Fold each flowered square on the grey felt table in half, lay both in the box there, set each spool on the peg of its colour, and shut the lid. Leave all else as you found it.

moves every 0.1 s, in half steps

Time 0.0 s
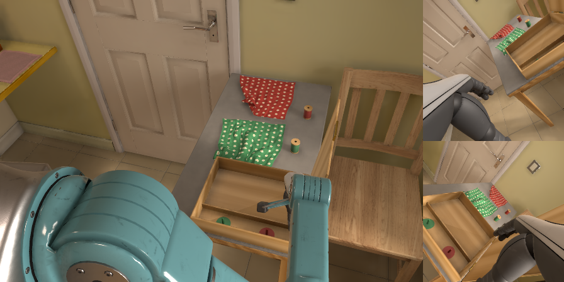C545 R532690378500600500512500599096t515488623i521606624m504606625e515637284 L432700363500600500488500401096t515512623i521394624m504394625e361650310

hold
R491496500500502500500t500506501i500494501m500494500 L499496506500502500500t500494501i500506501m500506500
R478492500500506500500t500511501i500489501m500488500 L498488514500504500500t500489501i500511501m500512500
R453486500500512500500t500511501i500488501m500488500 L495478529500510500500t500489501i500512501m500512500
R429476500500518500500t500512500i500488500m500488500 L491466542500514500500t500488500i500512500m500512500
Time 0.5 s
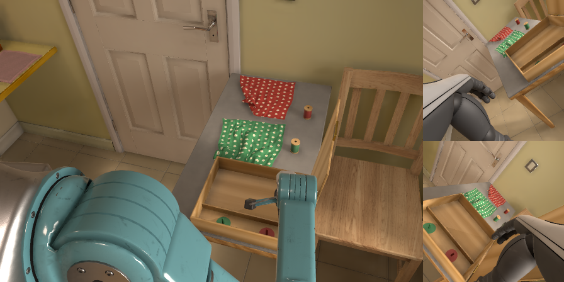C545 R525688378500600500518500598080t515499624i521593626m504594625e512639283 L432697367500600500483500401080t515501624i521407626m504406625e360650313

R412470498500522500500t500512500i500489500m500488500 L490458553500518500500t500488500i500511500m500512500
R405468499500526500500t500503500i500499500m500499500 L490454557500520500500t500497500i500501500m500501500
R402468500500526500500t500507500i500496500m500497500 L490452559500520500500t500493500i500504500m500503500
R402466500500526500500t500504500m500496500 L489452561500520500500t500496500m500504500
R404466501500526500500t500504500i500497500m500497500e433522519 L490452559500520500500t500496500i500503500m500503500
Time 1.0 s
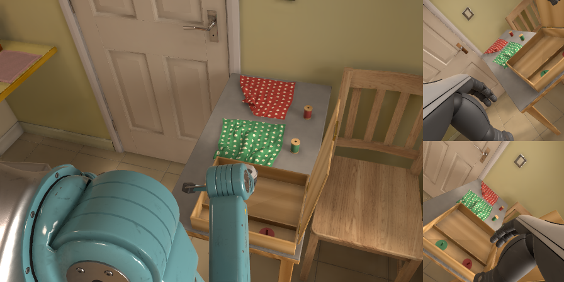C545 R500679377500600500540500591060t515510624i521585626m504585625e492648284 L429684383500600500466500406060t515490624i521416626m504415625e357649325

R404466501500526500500t500501500m500498500e464512525 L490452559500520500500t500499500m500502500
R402466500497526501500t500502500i500499500e486506533 L490452559500520500500t500498500i500501500
R403468498497526501500t500506500i500496500m500498500e494504546 L491452560500520500500t500494500i500504500m500502500
R407468500500526500500t500501500i500499500m500499500e480504550 L490454559500520500500t500499500i500501500m500501500
R410470499500524500500t500498500m500499500e470506554 L489456557500518500500t500502500m500501500e483470563
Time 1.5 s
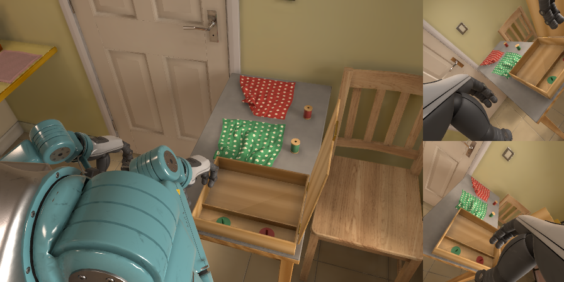C545 R475670378500600500561500579055t515513624i521582626m504584625e486650293 L426672398500600500449500414055t515487625i521418626m504416625e354644340

R425474500499520502500e462504546 L492464545500514500500e479468559
R449484500499514502500e463502531 L494474531500510500500e481474544
R471492500 L499484517501506498500e489484523
R489496499500502500500
R498498499 L500500500
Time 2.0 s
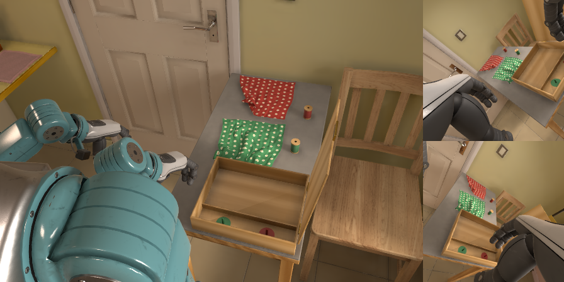C545 R465667377500600500568500573058t515510624i521583626m504584625e478650300 L425667404500600500443501418058t515490624i521417626m504416625e350638350

hold
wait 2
L500500500
B503503497
B508509492
B513515486
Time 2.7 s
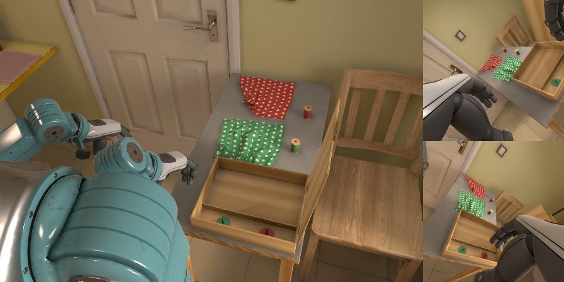C545 R465667378500600500569500573058t515510624i521583626m504584625e477650301 L426667405500600501443501418058t515490624i521417626m504416625e349638352

B518521481
B523526477
B528531473
B532535468
B535538464
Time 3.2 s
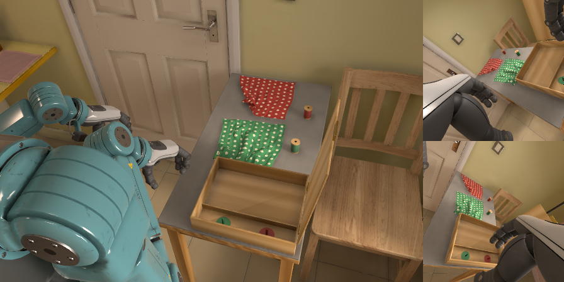C545 R459667388500600500575500566058t515510624i521583626m504584625e464650311 L423667419500600501435501424058t515490624i521417626m504416625e342638373

B539542461
B542545458
B544547455
B546549454
B547551453
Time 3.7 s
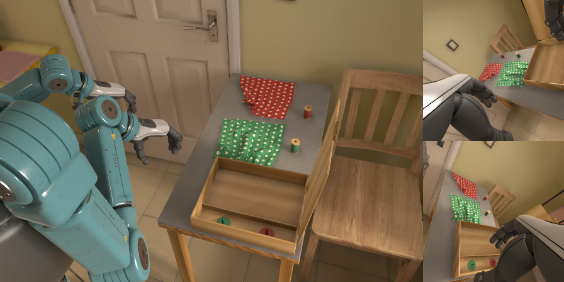C545 R452667407500600500585500552058t515510624i521583626m504584625e445650329 L422667443500600500423501436058t515490624i521417626m504416625e335638411

B547551453
B547550453
B547550453
B546549454
B544547456
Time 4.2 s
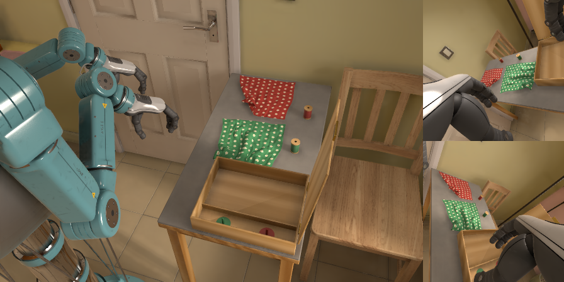C545 R448667428500600500593500536058t515510624i521583626m504584625e427650353 L425667470500600500413501451058t515490624i521417626m504416625e333638454

B541544458
B538541461
B535538465
B531534469
B526529473
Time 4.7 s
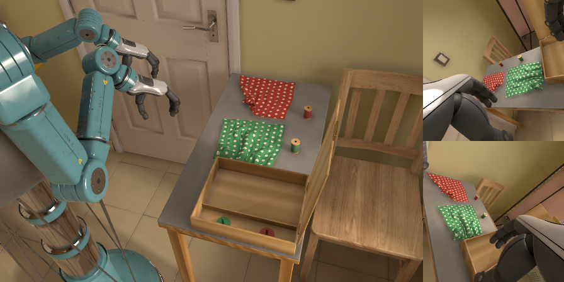C545 R448667445500600500598500522058t515510624i521583626m504584625e416650374 L431667490500600500407500464058t515490624i521417626m504416625e338638487

B522525478
B517520483
B512514487
B507507492
B503503496
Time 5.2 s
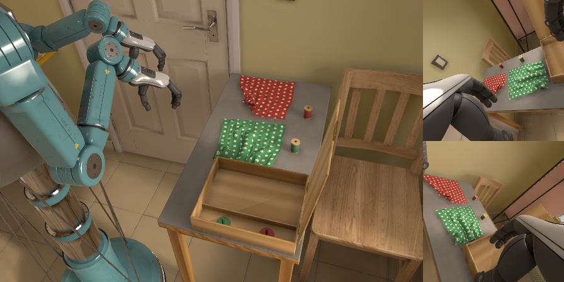C545 R449667453500600500599500516058t515510624i521583626m504584625e412650383 L435667498501600500405500470058t515490624i521417626m504416625e342638501

B506503494
B515506487
B525510477
B534514468
L504502506499500502500 B542517461
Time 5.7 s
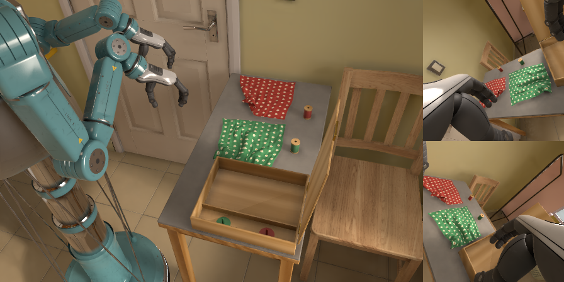C545 R455667456500600500600500509058t515510624i521583626m504584625e414650390 L444667502501600500403501476058t515490624i521417626m504416625e352638512

B548519455
B553521449
B558523445
B561524443
B562523442
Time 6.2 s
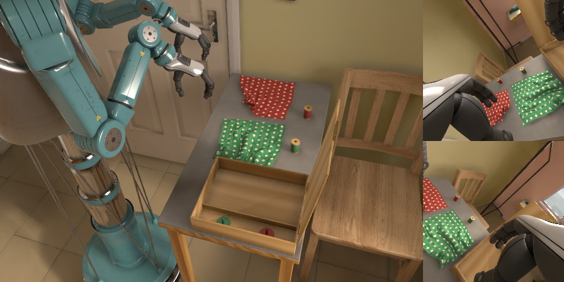C545 R475667465500600500599500490058t515510624i521583626m504584625e421650408 L473667513500600500400500496058t515490624i521417626m504416625e384638540

B562523442
B560522443
B557521446
B552520451
B546518456
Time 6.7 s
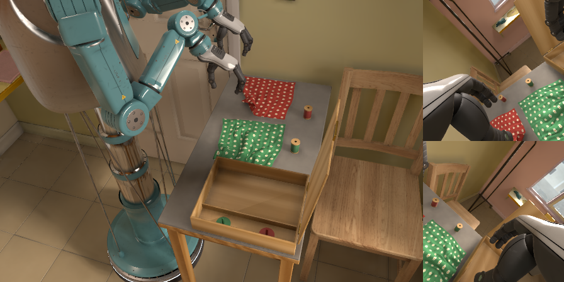C545 R498667470500600500595500469058t515510624i521583626m504584625e433650426 L506667517500600500401500517058t515490624i521417626m504416625e425638562

B538516463
B530513471
B522509479
B513505487
hold
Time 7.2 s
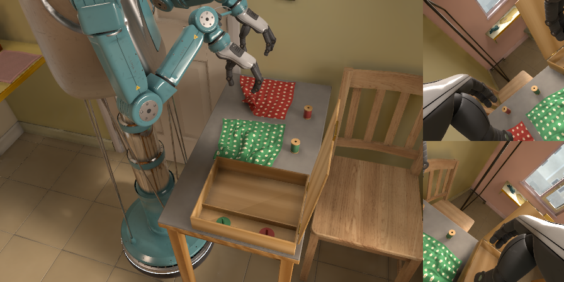C545 R509667471500600500591500459058t515510624i521583626m504584625e440650433 L522667517500600500404500527058t515490624i521417626m504416625e446638570

hold
hold
hold
hold
hold
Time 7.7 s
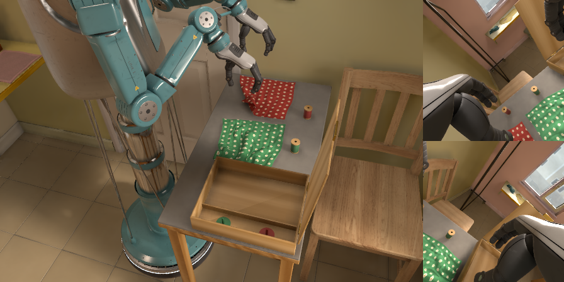C545 R508667470500600500591500459058t515510624i521583626m504584625e440650433 L521667516500600500404500527058t515490624i521417626m504416625e446638570

hold
hold
hold
hold
hold
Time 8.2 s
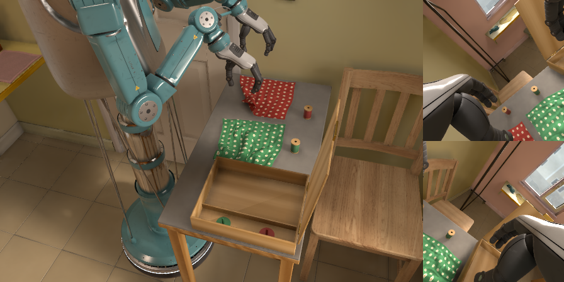C545 R509667470500600500591500459058t515510624i521583626m504584625e440650433 L521667516500600500404500527058t515490624i521417626m504416625e446638570

R500506500e500506500 L500506500e499508497
R500516500e500516500 L500516500e496520494
R500528500e500528500 L500528500e495532491
R500536500e500536500 L500536500e496542494
R500544500e498542499 L500544500e496546494
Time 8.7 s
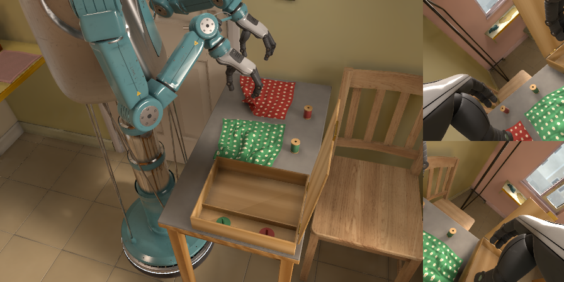C545 R509672470500600500591500459058t515510624i521583626m504584625e440655433 L522672516500600500404500527058t515490624i521417626m504416625e445644569

R500552500e496544498 L500552500e494550493
R500550500e496544498 L500552500e494550493
R500548500e498544499 L500548500e497548496
R500544500e500544500 L500542500e499546497
R500544500e501544498 L500542500e499546497
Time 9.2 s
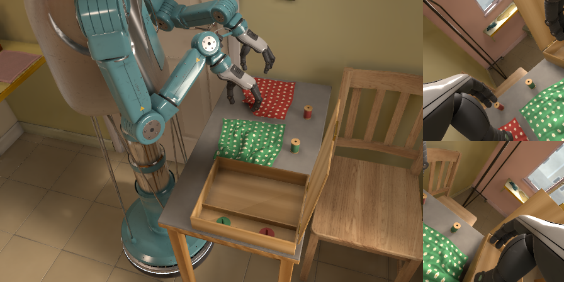C545 R509685470500600500591500459058t515510624i521583626m504584625e439667432 L522685516500600500404500527058t515490624i521417626m504416625e444657567

R500542500e501542498 L500544500e499546497
R500540500e502542501 L500542500e499544497
R500542500e500542500 L500542500e500546496
R500542500e502542501 L500540500e500546496
R500542500e502542501 L498542499e499546497
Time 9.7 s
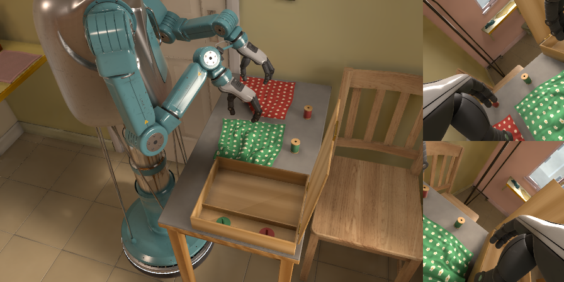C545 R509697470500600500591500459058t515510624i521583626m504584625e439679432 L521697517500600500404500527058t515490624i521417626m504416625e444669566

R500540500e502542501 L500540500e501544498
R500542500e502542501 L500542500e501544498
R500544500e500542500 L500542500e502546496
R500544500e502544501 L500544500e500546496
R500540500e502544501 L500542500e502546496
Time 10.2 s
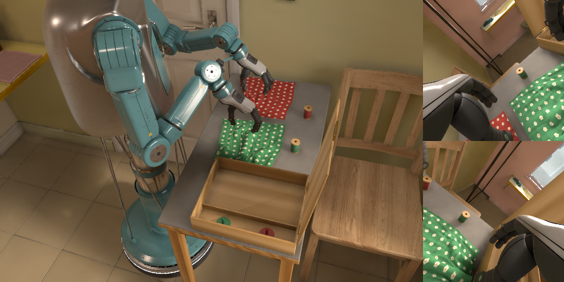C545 R509708470500600500591500459058t515510624i521583626m504584625e439690432 L521708516500600500404500527058t515490624i521417626m504416625e444682566

R500542500e502544501 L500542500e502546496
R500542500e502544501 L500542500e502546496
R500542500e503544499 L500542500e502548496
R500542500e503544499 L500542500e502548496
R500540500e502544501 L500542500e500548496
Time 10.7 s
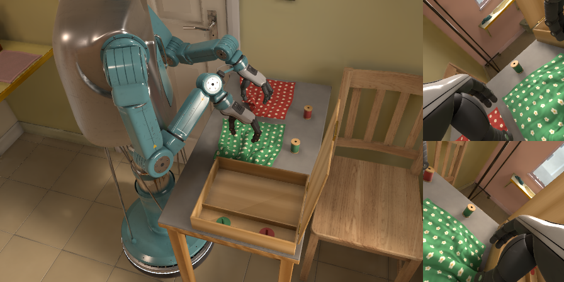C545 R509719470500600500591500459058t515510624i521583626m504584625e440702432 L521719516500600500404500527058t515490624i521417626m504416625e444694565

R500534500e505542503 L500534500e503546495
R500526500e507538503 L500524500e504540495
R500514500e505524503 L500514500e503526495
Le498510495
hold
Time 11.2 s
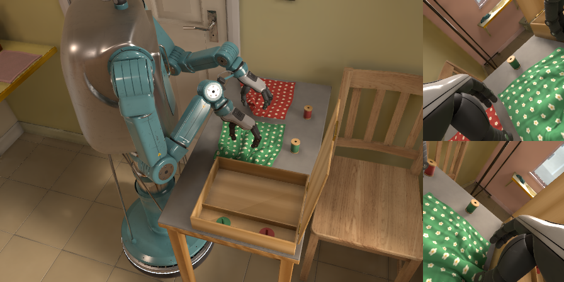C545 R509725470500600500591500459058t515510624i521583626m504584625e441709433 L522725516500600500404500527058t515490624i521417626m504416625e444703564

hold
hold
hold
R499514497 L502514492e505498509
R500530496 L501532483500502500500e507494517
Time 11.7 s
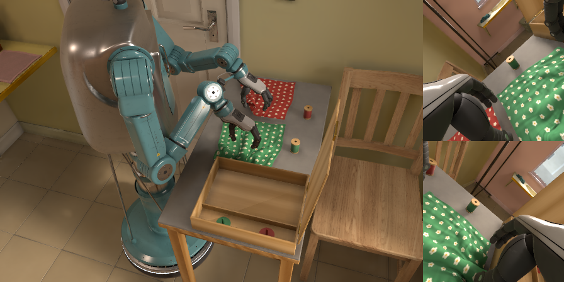C545 R508727470500600500591500459058t515510624i521583626m504584625e440709432 L522727515500600500404500527058t515490624i521417626m504416625e444702564

R500552491 L502552481e509492522
R500566487500502500500 L501566483e501496516
R500572487e483496470 L500572491
R499568488e492496470 L500568496
R499556493e494496480 L501554498
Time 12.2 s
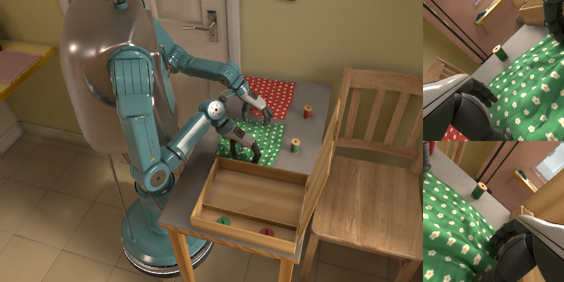C545 R508743467500600500591500458058t515510624i521583626m504584625e436708426 L522744512500600500404500528058t515490624i521417626m504416625e444702567

R500540496 L500536500
R501522498500500500500 L500520500
R498512499 L500512500
R498512499
hold
L497512501
Lt500499500
Rt500501500
R498510499 L497508501
R498508499t500503500i500498499m500497500 L497506501t500497500i500502499m500502500
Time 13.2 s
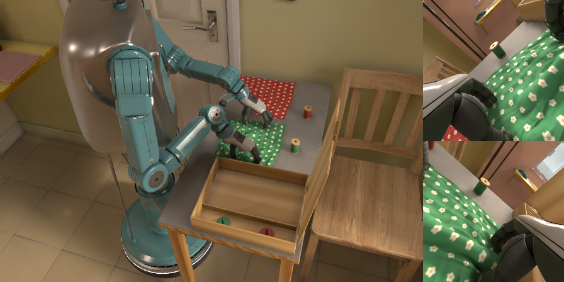C545 R509746467501600500591499458058t515510624i521583626m504583625e435708424 L522747512501600500404501528058t515490624i521417626m504417625e443703566

Rt500505500i500495500m500495500 Lt500495500i500504500m500505500
Li500505500
Ri500495500m500500501 Li500505500
Ri500495500 Lt500495500i500505500m500505500
Ri500495500 Li500505500m500505500
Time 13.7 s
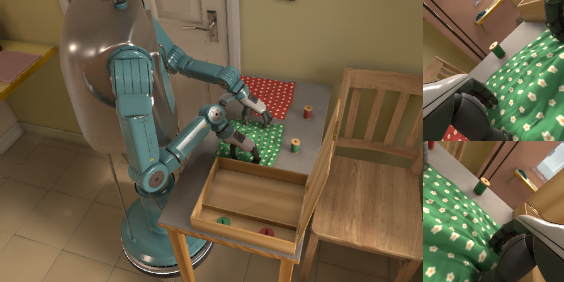C545 R509746467501600500591500458055t515510624i521577625m504583625e435708424 L522747512501600500404501528053t515489624i521423625m504420625e443703566

Rt500501500i500495500 Lt501500500i500505500m500505500
Ri500495500 Li500505500m500505500
Ri500494500 Li500505500m500505500
R498508499t500501500i500494500 Lt500499500i500506500m500505500
Rt500502500i500498500m500499500 Lt500499500m500505500
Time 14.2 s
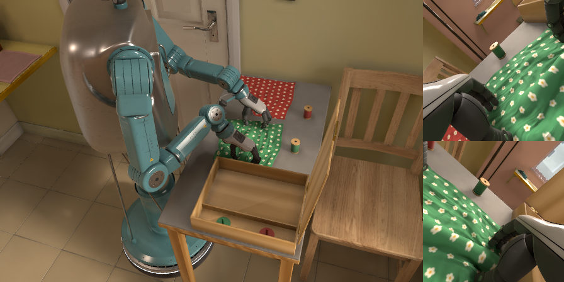C545 R509746467501600500591499458053t515510624i521574626m504582625e435708424 L522746512501600500404501528049t515489624i521425626m504427625e443703566

Rt500507500i500495499m500498500 Li500504500m500505500
Rt501513499i500492498m500496499 Li500502499m500505500
Rt501516499i500490498m500495499 Lm500505500
Ri500492498 Lm500505500
Rt501515498i500495499m500494499 Li501500500m500505500
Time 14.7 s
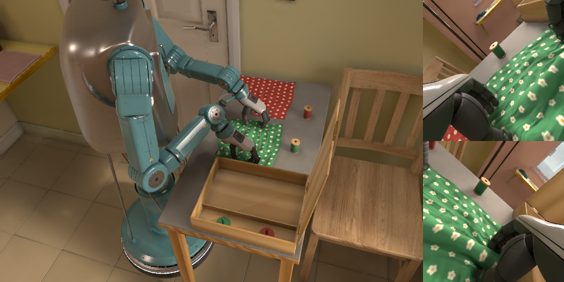C545 R508747467500600500591500458042t515515624i521565624m504579625e435708425 L522746512501600500404501528043t515488624i521427625m504434625e443703566

Ri500496500m500495500 Li500499500m500505500
Rt501513498i500497500m500495500 Lt500495500i500501500m500501499
Rt501511499i500497500m500495500 Lt501489499i500505499m500503498
Rt500509499i500496499m500495500 Lt501484498i500509498m500504498
Rt500508499i500496499m500495500 L499506502t501485498m500504499
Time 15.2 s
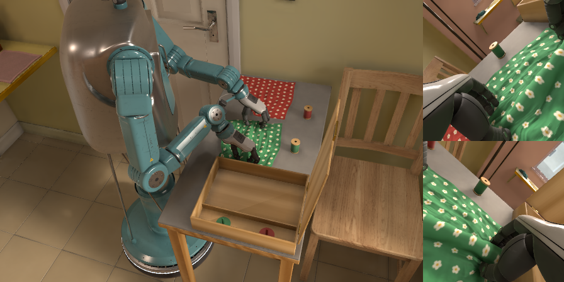C545 R508747467500600500591500458025t516527623i521559623m504574624e435708424 L522747512500600500404500528035t515483624i521430624m504437624e443703566

Rt500507499i500496500m500494500 Lt501486498i500507499m500504499
Rt500505499i500497500m500494500 Lt501489499i500504500m500504500
Rt500504500i500497500m500494500 Li500504500m500504500
Rt500503499i500497499m500493499 Lt500493499i500504500m500504500
Rt500503499i500497499 Lt500492499i500504500m500504500
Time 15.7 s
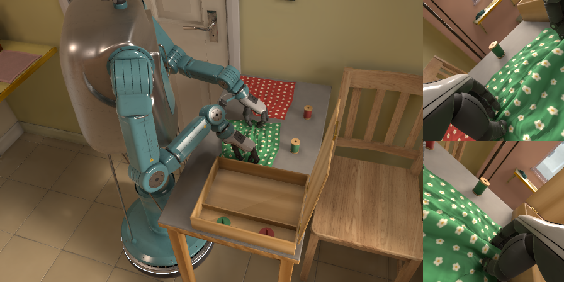C545 R509747467501600500591499458013t516535622i521554623m504571625e435708424 L522747512500600500404500528016t516472623i521439623m504443624e443703566

Rt500503499i500497499m500493499 Li500504500m500504500
Rt500502500i500498500 Lt500494499i500504500m500504500
Lt500495499i500504499m500505499
Rt500502500i500498500m500496500 Lt500495499i500504499m500505499
Rm500495500 Li500504499m500505499
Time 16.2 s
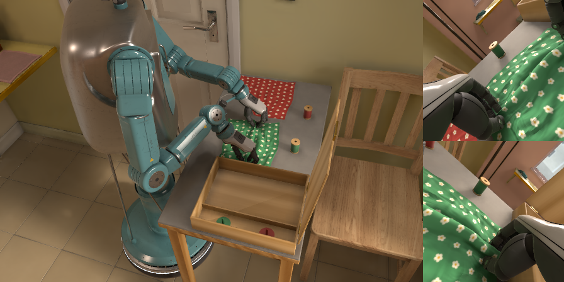C545 R509747467501600500591499458007t516537621i521552623m504567624e435708424 L522747512500600500404500528001t516463622i521445623m504449623e443703566

Rt500503500i500497500 Lt500497500
Lt500497500i500503500m500503500
Ri499497499m500495499 Lm500503500
Rt500505499i499496499m500495500 Lt500496499i499503500m500503500
Ri499495499m500495500 Li499504499m501504499
